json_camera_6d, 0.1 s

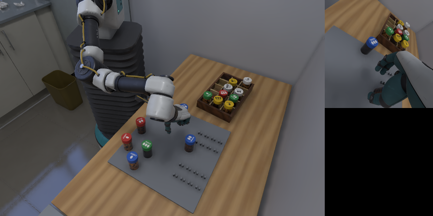R 46 70 815, 0 69 72, 62 -57 54, 49, tips 15 15 125, 23 78 125, 6 79 126, -10 40 66, -22 39 59. Base. Camera 757, 0 -69 -72
{"arm": {"position": [0.046, 0.070, 0.815], "rotation": [-0.783, -0.449, 0.431, 0.622, -0.569, 0.538], "gripper": 0.049, "thumb": [0.015, 0.015, 0.125], "index": [0.023, 0.078, 0.125], "middle": [0.006, 0.079, 0.126], "ring": [-0.010, 0.040, 0.066], "little": [-0.022, 0.039, 0.059]}, "base": [0.000, 0.000, 0.000]}

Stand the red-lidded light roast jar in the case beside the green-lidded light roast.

{"arm": {"position": [0.046, 0.069, 0.815], "rotation": [-0.783, -0.448, 0.432, 0.622, -0.570, 0.537], "gripper": 0.049, "thumb": [0.015, 0.015, 0.125], "index": [0.024, 0.079, 0.125], "middle": [0.006, 0.079, 0.126], "ring": [-0.010, 0.040, 0.066], "little": [-0.022, 0.039, 0.059]}, "base": [-0.024, 0.010, -0.103]}
